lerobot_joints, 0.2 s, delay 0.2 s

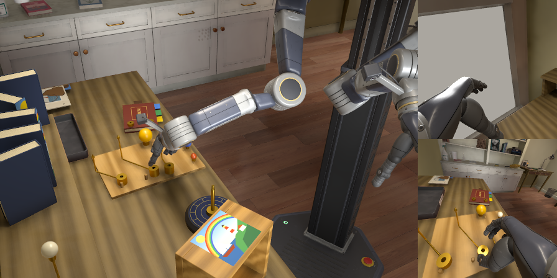R joints -21 42 68 54 -85 -81 141, 457 -431 82, 21 -41 -89, -89 -46 0, 43, tips 15 18 124, 24 76 125, 6 76 125, -9 40 66, -21 39 60. L joints -51 50 60 109 -48 -65 23, 582 242 388, 52 -5 -85, -58 -76 -31, 96, tips 15 12 123, 21 -106 124, 4 -106 125, -13 -107 122, -28 -104 102. Torso joints 683. Base. Camera 1170 270 847, -67 -47 -58, -58 82 1
{"right_j1.pos": -20.8, "right_j2.pos": 41.9, "right_j3.pos": 68.1, "right_j4.pos": 54.3, "right_j5.pos": -85.2, "right_j6.pos": -81.2, "right_j7.pos": 141.2, "right_grip.pos": 45, "right_thumb_x.pos": 14.8, "right_thumb_y.pos": 17.7, "right_thumb_z.pos": 124.2, "right_index_x.pos": 23.6, "right_index_y.pos": 75.8, "right_index_z.pos": 125.3, "right_middle_x.pos": 6.0, "right_middle_y.pos": 75.6, "right_middle_z.pos": 125.2, "right_ring_x.pos": -9.5, "right_ring_y.pos": 40.1, "right_ring_z.pos": 66.0, "right_little_x.pos": -21.4, "right_little_y.pos": 39.4, "right_little_z.pos": 59.9, "left_j1.pos": -50.7, "left_j2.pos": 50.0, "left_j3.pos": 59.6, "left_j4.pos": 108.5, "left_j5.pos": -47.7, "left_j6.pos": -64.5, "left_j7.pos": 23.4, "left_grip.pos": 100, "left_thumb_x.pos": 15.0, "left_thumb_y.pos": 12.0, "left_thumb_z.pos": 123.1, "left_index_x.pos": 21.1, "left_index_y.pos": -105.7, "left_index_z.pos": 124.2, "left_middle_x.pos": 4.0, "left_middle_y.pos": -106.2, "left_middle_z.pos": 125.3, "left_ring_x.pos": -12.5, "left_ring_y.pos": -106.9, "left_ring_z.pos": 121.5, "left_little_x.pos": -28.1, "left_little_y.pos": -104.4, "left_little_z.pos": 102.2, "t1.pos": 683.1, "forward.pos": 0.0, "left.pos": 0.0, "turn_left.pos": 0.0}

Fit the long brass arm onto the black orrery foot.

{"right_j1.pos": -20.3, "right_j2.pos": 41.5, "right_j3.pos": 67.9, "right_j4.pos": 52.6, "right_j5.pos": -85.2, "right_j6.pos": -80.7, "right_j7.pos": 142.5, "right_grip.pos": 45, "right_thumb_x.pos": 14.5, "right_thumb_y.pos": 17.6, "right_thumb_z.pos": 124.3, "right_index_x.pos": 23.6, "right_index_y.pos": 75.6, "right_index_z.pos": 125.3, "right_middle_x.pos": 6.0, "right_middle_y.pos": 75.3, "right_middle_z.pos": 125.1, "right_ring_x.pos": -9.5, "right_ring_y.pos": 40.0, "right_ring_z.pos": 65.9, "right_little_x.pos": -21.2, "right_little_y.pos": 39.4, "right_little_z.pos": 60.0, "left_j1.pos": -50.7, "left_j2.pos": 50.0, "left_j3.pos": 59.6, "left_j4.pos": 108.5, "left_j5.pos": -47.8, "left_j6.pos": -64.5, "left_j7.pos": 23.5, "left_grip.pos": 100, "left_thumb_x.pos": 15.0, "left_thumb_y.pos": 12.0, "left_thumb_z.pos": 123.1, "left_index_x.pos": 21.1, "left_index_y.pos": -105.7, "left_index_z.pos": 124.2, "left_middle_x.pos": 4.0, "left_middle_y.pos": -106.2, "left_middle_z.pos": 125.3, "left_ring_x.pos": -12.6, "left_ring_y.pos": -106.9, "left_ring_z.pos": 121.5, "left_little_x.pos": -28.2, "left_little_y.pos": -104.4, "left_little_z.pos": 102.2, "t1.pos": 683.1, "forward.pos": -0.1, "left.pos": 0.1, "turn_left.pos": 0.0}
